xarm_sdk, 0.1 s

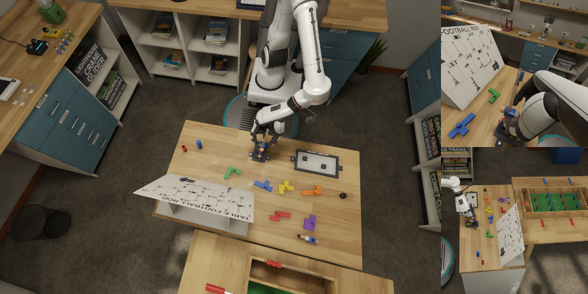R 548 19 145, 41 -1 -91, 3 -100 3, 21, tips 21 36 176, 22 97 178, 9 61 100, -14 58 87, -31 56 79. Base. Camera 947 -27 958, -38 -15 -91, -23 97 -6
arm.set_servo_cartesian([548.2, 18.7, 145.4, 178.3, -24.0, 2.3])
arm.set_gripper_position(134)
arm.move_thumb(21.2, 36.4, 176.0)
arm.move_index(21.5, 97.2, 177.9)
arm.move_middle(9.0, 61.1, 100.5)
arm.move_ring(-13.8, 57.8, 87.0)
arm.move_little(-30.8, 55.9, 79.3)
base.move(0.0, 0.0, 0.0)

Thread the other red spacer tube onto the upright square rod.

arm.set_servo_cartesian([522.5, 15.2, 160.2, 178.9, -24.4, 3.3])
arm.set_gripper_position(138)
arm.move_thumb(21.4, 36.1, 176.1)
arm.move_index(21.3, 96.5, 177.8)
arm.move_middle(8.6, 62.2, 104.1)
arm.move_ring(-13.8, 57.8, 89.7)
arm.move_little(-30.6, 56.3, 80.9)
